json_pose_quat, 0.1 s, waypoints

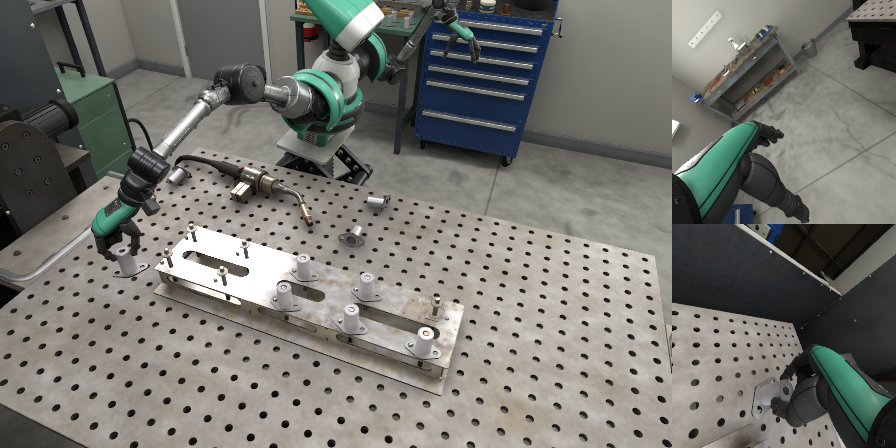R -80 -873 198, -3 3 -100, -66 -75 0, 14, tips 15 27 124, 15 67 125, 7 45 63, -10 42 56, -22 42 51. L 368 468 230, 0 0 -100, -100 0 0, 96, tips 15 12 123, 21 -106 124, 4 -106 125, -13 -107 122, -28 -104 102. Base. Camera 644 -1380 916, -30 70 -64, 92 39 0
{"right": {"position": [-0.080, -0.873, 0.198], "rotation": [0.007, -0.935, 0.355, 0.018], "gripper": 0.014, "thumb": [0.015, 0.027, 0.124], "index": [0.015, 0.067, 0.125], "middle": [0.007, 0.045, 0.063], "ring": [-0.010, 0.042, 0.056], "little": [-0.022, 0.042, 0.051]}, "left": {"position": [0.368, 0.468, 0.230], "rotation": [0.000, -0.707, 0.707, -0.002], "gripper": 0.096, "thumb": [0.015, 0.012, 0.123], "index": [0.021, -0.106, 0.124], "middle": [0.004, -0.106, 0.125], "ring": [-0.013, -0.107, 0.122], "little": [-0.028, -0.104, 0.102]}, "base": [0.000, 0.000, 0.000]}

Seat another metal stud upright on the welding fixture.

{"right": {"position": [-0.080, -0.875, 0.197], "rotation": [0.003, -0.935, 0.355, 0.021], "gripper": 0.001, "thumb": [0.016, 0.042, 0.120], "index": [0.017, 0.051, 0.121], "middle": [0.007, 0.043, 0.063], "ring": [-0.010, 0.041, 0.057], "little": [-0.021, 0.041, 0.052]}, "left": {"rotation": [-0.001, -0.707, 0.707, 0.000]}}
